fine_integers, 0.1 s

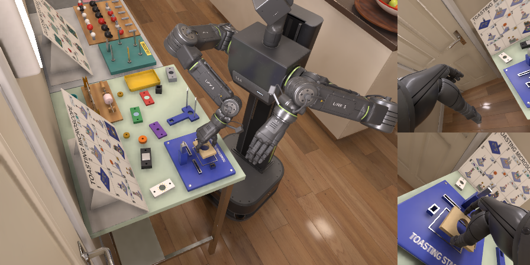R 446 60 59, -1 0 -100, 96 -30 0, 37, tips 13 5 105, 13 71 105, 5 38 53, -8 35 47, -19 35 43. L 470 282 296, 0 0 -100, -100 4 0, 81, tips 13 10 103, 18 -89 104, 3 -90 105, -11 -90 102, -24 -88 86. Base. Camera 1048 530 1046, -49 -42 -76, -70 71 6
44583,5962,5854,25283,18631,-111,3652,1287,521,10471,1299,7087,10547,508,3780,5265,-808,3521,4683,-1853,3519,4289,47031,28150,29615,21778,-22624,-31,8060,1264,1033,10331,1774,-8903,10426,333,-8953,10525,-1054,-9010,10210,-2365,-8788,8574,0,0,0

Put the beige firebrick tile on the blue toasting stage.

44637,6983,5245,25672,18131,-11,2107,1370,1667,10409,1355,6013,10494,508,3732,5308,-819,3445,4746,-1818,3478,4289,47007,28105,29632,21779,-22633,-30,8060,1263,1033,10330,1774,-8903,10426,333,-8953,10525,-1054,-9010,10210,-2365,-8788,8574,9,-7,2
